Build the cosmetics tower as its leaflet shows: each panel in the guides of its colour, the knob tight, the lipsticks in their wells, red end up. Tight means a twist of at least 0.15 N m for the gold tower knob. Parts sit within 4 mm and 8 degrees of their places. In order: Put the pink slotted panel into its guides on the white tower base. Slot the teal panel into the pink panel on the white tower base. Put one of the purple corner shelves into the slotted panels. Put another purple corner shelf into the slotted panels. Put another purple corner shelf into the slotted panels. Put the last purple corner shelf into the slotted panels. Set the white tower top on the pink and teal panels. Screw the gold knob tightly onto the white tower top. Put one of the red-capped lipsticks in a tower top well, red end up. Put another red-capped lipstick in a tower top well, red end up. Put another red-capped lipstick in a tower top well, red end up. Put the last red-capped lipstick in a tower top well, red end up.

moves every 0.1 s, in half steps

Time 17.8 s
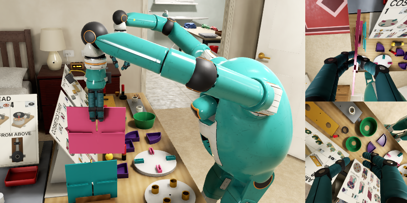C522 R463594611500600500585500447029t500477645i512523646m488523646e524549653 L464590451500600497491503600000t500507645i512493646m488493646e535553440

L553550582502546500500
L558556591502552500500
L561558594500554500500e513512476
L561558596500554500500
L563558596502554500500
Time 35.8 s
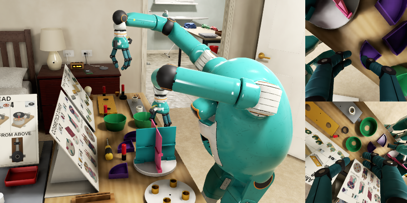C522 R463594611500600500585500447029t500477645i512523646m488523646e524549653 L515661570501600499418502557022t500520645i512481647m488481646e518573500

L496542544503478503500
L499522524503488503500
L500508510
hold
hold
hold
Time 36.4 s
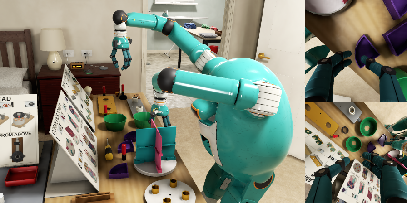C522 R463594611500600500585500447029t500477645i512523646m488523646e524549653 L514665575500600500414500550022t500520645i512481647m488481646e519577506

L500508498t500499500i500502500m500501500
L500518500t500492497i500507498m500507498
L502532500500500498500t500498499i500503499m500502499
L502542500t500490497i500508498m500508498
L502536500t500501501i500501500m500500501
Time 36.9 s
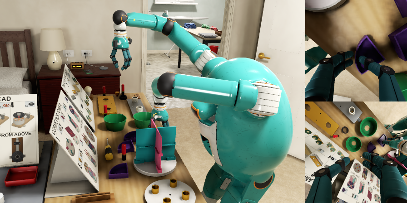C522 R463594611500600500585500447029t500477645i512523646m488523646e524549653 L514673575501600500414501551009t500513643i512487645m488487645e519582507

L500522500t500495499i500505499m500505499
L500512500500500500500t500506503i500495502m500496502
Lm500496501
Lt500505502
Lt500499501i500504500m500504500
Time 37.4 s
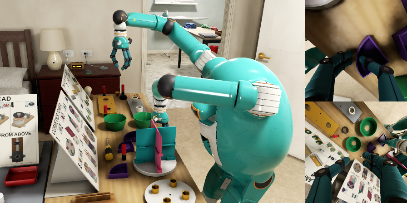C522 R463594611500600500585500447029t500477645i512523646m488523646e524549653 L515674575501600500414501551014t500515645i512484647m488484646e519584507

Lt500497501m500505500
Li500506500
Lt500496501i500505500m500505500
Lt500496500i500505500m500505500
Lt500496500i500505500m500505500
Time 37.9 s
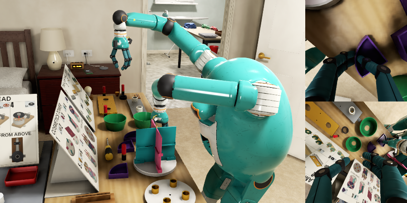C522 R463594611500600500585500447029t500477645i512523646m488523646e524549653 L514674575501600500414500551002t500510645i512491647m488491647e519584507

Lt500495500i500501500m500501500
Lt500499500i500502499m500501499
Lt500491495i500509495m500509496
Lt500481489i500518491m500518492
L500500500t500475483i500523487m500523488
L500490500t500476485i500522489m500521489
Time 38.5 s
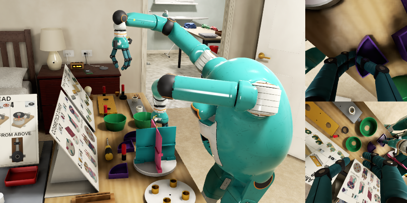C522 R463594611500600500585500447029t500477645i512523646m488523646e524549653 L514675575501600500414501551000t500507644i512493646m488494646e519584507

L500476500
L500460500t500476485
L500448498
L501436496
L501426496
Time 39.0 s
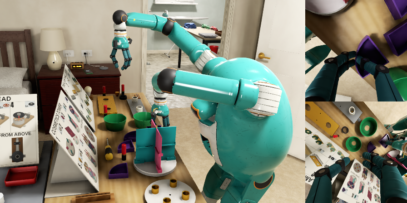C522 R463594611500600500585500447029t500477645i512523646m488523646e524549653 L515663575501600500414500551000t500506644i512494646m488494646e519576505

L501412494
L503400495
L503400495
L503412495
L501436496
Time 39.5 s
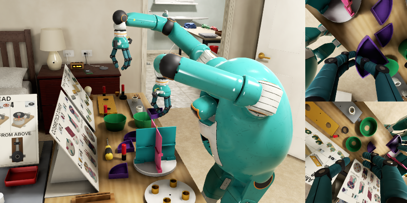C522 R463594611500600500585500447029t500477645i512523646m488523646e524549653 L515638573501600500414500550000t500506644i512494646m488494646e520562500

L500462498500500502500
L500482498
hold
hold
hold
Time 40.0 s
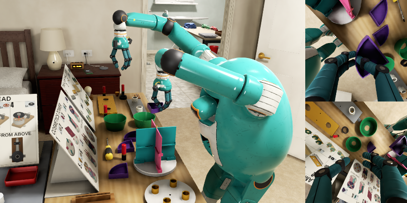C522 R463594611500600500585500447029t500477645i512523646m488523646e524549653 L515632573500600500414500550000t500506644i512494646m488494646e521559499

L503498486
L507496467
L512490437500502498500
L518486412e500474416
L522482394
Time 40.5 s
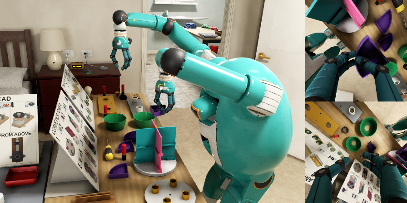C522 R463594611500600500585500447029t500477645i512523646m488523646e524549653 L519630557500600500414500551000t500506644i512494646m488494646e521555486

L525480389498502500500
L525482387
L523482388
L523482388498502498500
L525482389
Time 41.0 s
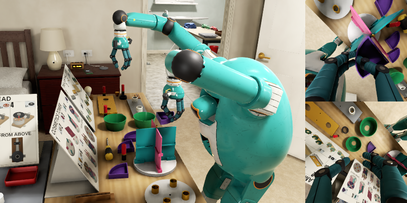C522 R463594611500600500585500447029t500477645i512523646m488523646e524548653 L526625526501600500415500553000t500506644i512494646m488494646e528551456

L522488400
L518500418e544502422
L509528449e522512456
L503556476e498526483
L500576492e482538500
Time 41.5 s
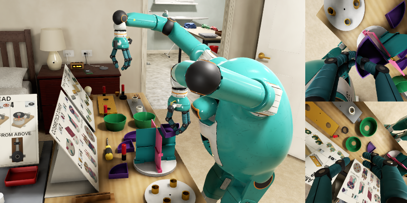C522 R463594611500600500585500447029t500477645i512523646m488523646e524549653 L529632511501600500415501553000t500506644i512494646m488494646e536554438

L500580498
L500564500
L500540500
L500518500
hold
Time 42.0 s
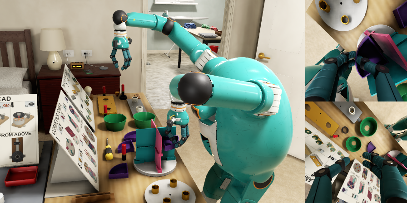C522 R463594611500600500585500447029t500477645i512523646m488523646e524548653 L530645510501600500415501553000t500506644i512494646m488494646e532562440

hold
hold
L495502503
L490504506
L488508510500502498500
L485510511
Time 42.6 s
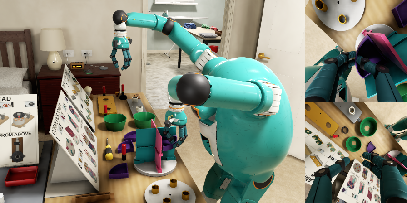C522 R463594611500600500585500447029t500477645i512523646m488523646e524548653 L527646512502600500416502553000t500506644i512494646m488494646e531563441

L490512508
L495512505
L498514502
L498516500
L500514500
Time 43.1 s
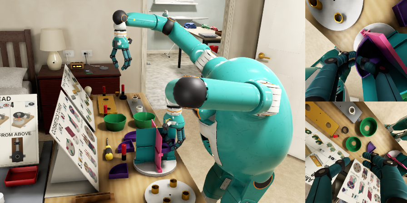C522 R463594611500600500585500447029t500477645i512523646m488523646e524548653 L526650513502600500416502554000t500506644i512494646m488494646e529566442

L500508500
L500504500
hold
hold
Lt500487494i500511495m500511495
Lt500499500i500501500m500501500
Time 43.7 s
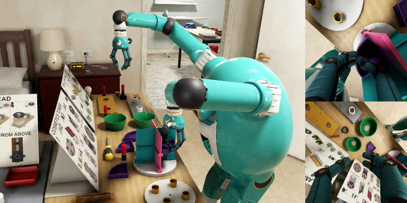C522 R463594611500600500585500447029t500477645i512523646m488523646e524548653 L526650513502600500416502554000t500506644i512493646m488494646e529566442

Lt500502500i500499500m500499500
Lt500503500i500498500m500498500
Lt500504499i500497499m500497499
Lt500508500i500492499m500492499
Lt500510501i500492500m500492500
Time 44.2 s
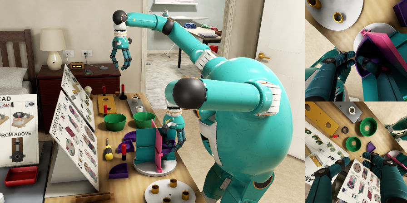C522 R463594611500600500585500447029t500477645i512523646m488523646e524548653 L526650513502600500416502554005t500511644i512489646m488489646e529567442

Lt500511502
Lt500510502
Lt500508502
R500506498500494500500 L500494500t500507502
R501516494500480500500t500507498i500494499m500494499 L500482500
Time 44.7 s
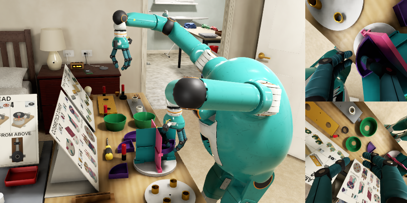C522 R463595611500600500586500448029t500477645i512523646m488523646e524548653 L526650513502600500416502553022t500522645i512483646m488483646e529566442

R505532487500460500500t500503500i500497500m500497500 L500460500t500499500
R509552479500436500500t500507499i500495499m500495499 L500436500t500495499
R512566474500416502500t500516494i500487496m500487496 L496428489
R512574472500408502500t500503499i500497499m500497499e493514503 L493434468t500496500e538458468
R511574470500406500500t500495502i500502501m500502501e492512500 L486446442
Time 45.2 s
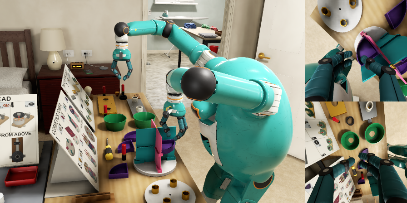C522 R466610605500600500600500509005t500490641i512513644m488513644e523552654 L525634510502600500416502553019t500519645i512483646m488483646e535557438

R511574468500404500500t500490504e485514495 L482458416
R511576468500404502500 L478466399
R513576470500404502500i500502501m500502501 L475468392
R513574470500404500500 L473464391
R513576470500404500500 L475466392498500502500
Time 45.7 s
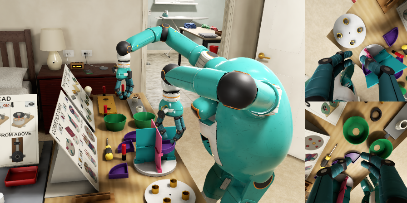C522 R469628598500600500561500579021t500480645i512518646m488518646e518557652 L520625486502600500415502553018t500518646i512483646m488483646e556556419

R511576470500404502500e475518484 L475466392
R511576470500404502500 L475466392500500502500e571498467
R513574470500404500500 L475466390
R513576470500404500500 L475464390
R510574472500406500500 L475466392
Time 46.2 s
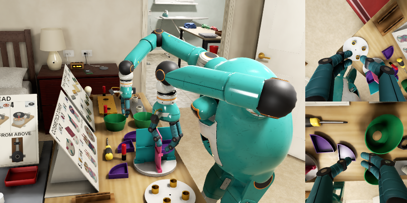C522 R473651588500600500466500594021t500480645i512519647m488519647e510564647 L514614453501600501415501553018t500518646i512483646m488483646e575556410

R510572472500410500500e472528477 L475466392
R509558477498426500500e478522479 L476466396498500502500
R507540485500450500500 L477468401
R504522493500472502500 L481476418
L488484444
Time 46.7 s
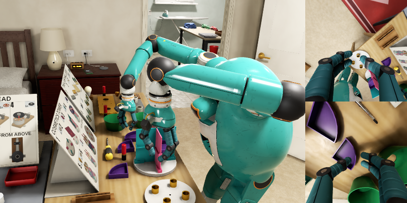C522 R475665583500600500419500559021t500480645i512519647m488519647e504570642 L508606425501600500415500553018t500518646i512483646m488483646e580557408

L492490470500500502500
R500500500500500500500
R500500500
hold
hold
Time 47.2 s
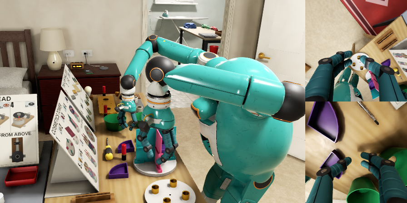C522 R475665583500600500419500558021t500480645i512519647m488519647e504570642 L507604422500600500415500553018t500518646i512483646m488483646e580557408

R514500501
R530500503
R552502504
R567504503
R557504502
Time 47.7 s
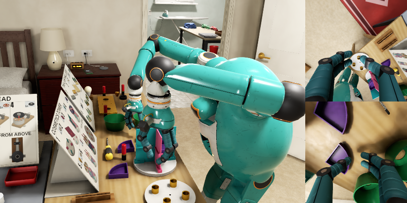C522 R486665584500600500419500558021t500480645i512519647m488519647e507570646 L507604422500600500415500553018t500518646i512483646m488483646e580557408

R537502500
R518500500
hold
hold
R500500500500498500500
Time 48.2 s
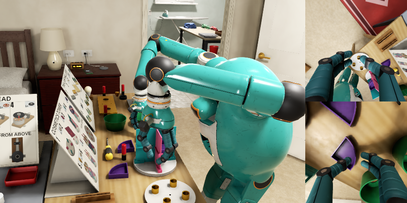C522 R491666584500600500419500559021t500480645i512519647m488519647e508570647 L507604422500600500415500553018t500518646i512483646m488483646e580557408

hold
R500502500
R502506500500502500500t500505499i500496499m500496499
R506512501t500502500i500498500m500498500
R506518501500502502500t500506498i500495498m500495498
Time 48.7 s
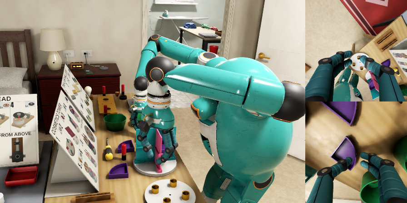C522 R491667584500600500419500559017t500483645i512517646m488517646e508570647 L507604422500600500415500553018t500518646i512483646m488483646e580557408

R504524501500502502500t500499500i500500501m500500501
R502530500t500499501e492510492
R500534500500502500500i500502501m500502501e490512492
R500526498e492512492
R500518500
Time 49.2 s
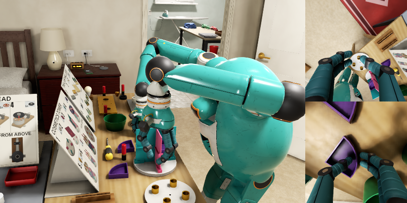C522 R492674584499600500420500560017t500482646i512517647m488517647e506574645 L507605422500600500415500553018t500518646i512483646m488483646e580557408

L500498500
R500506502t500499500
Rt500505500i500495500m500495500
hold
Ri500495500m500495500
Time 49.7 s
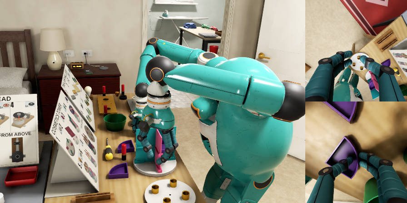C522 R492675584499600499420500560012t500485645i512514647m488514647e506574645 L507604422500600500415500553018t500518646i512483646m488483646e580557408

Rt500504500i500495500m500495500
Rt500504500i500497500m500499500
Rt500504500i500500499
Rt500504500
Rt500504500
Rt500504500
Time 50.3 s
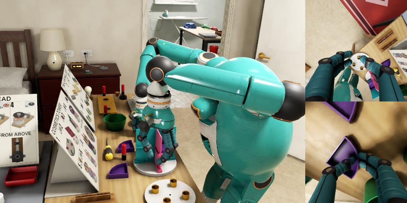C522 R492675584499600499420500560004t500491645i512513646m488513647e506574645 L507604422500600500415500553018t500518646i512483646m488483646e580557408

Rt500502500m500499499
R500504502t500508496i500492497m500490496
Rt500517489i500484493m500482492
Rt500523484i500479490m500477489
Rt500522486m500479490
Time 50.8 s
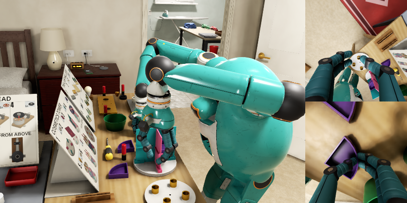C522 R492675584499600500420500560000t500496643i512509645m488509646e506574645 L507604422500600500415500553018t500518646i512483646m488483646e580557408

R500494500
R500480500
R500464500
R502450498
R501434496500502500500
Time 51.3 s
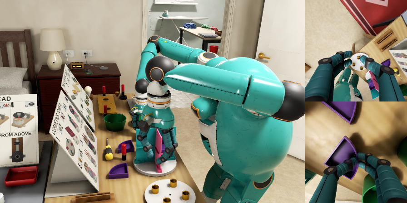C522 R492668584499600499420499560000t500496643i512509645m488509646e508571647 L507604422500600500415500553018t500518646i512483646m488483646e580557408

R500418498500504498500
R501404496500504498500e526456514
R501400496500504498500e525454508
R501414496500504498500
R501440496
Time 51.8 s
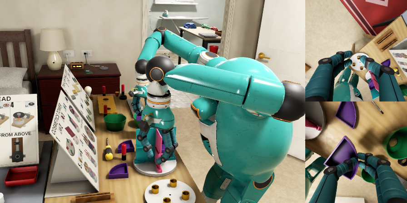C522 R492644583499600500422500563000t500496643i512509645m488509646e515560651 L507604422500600500415500553018t500518646i512483646m488483646e580557408

R500468498
hold
hold
hold
R511494488500514498500
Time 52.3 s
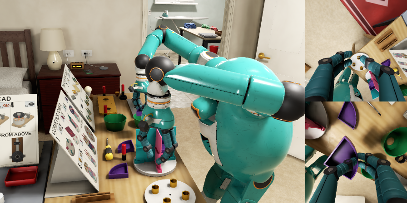C522 R492640583500600500422500563000t500496643i512509645m488509646e515559651 L507604422500600500415500553018t500518646i512483646m488483646e580557408

R523484470500532498500
R541470444500556498500
R556460422502578498500e466464441
R562456414502588498500e468444423
R564454414502592498500e474440414
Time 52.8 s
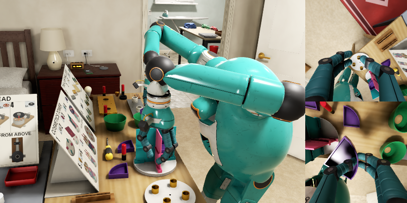C522 R504631567501600501469499595000t500496643i512509645m488509646e509551638 L507604422500600500415500553018t500518646i512483646m488483646e580557408

R567452412502594498500e479442409
R567452411502596498500e487440403
R559464419502586498500e494446408
R547484435500570498500e501460422
R530522459500544498500
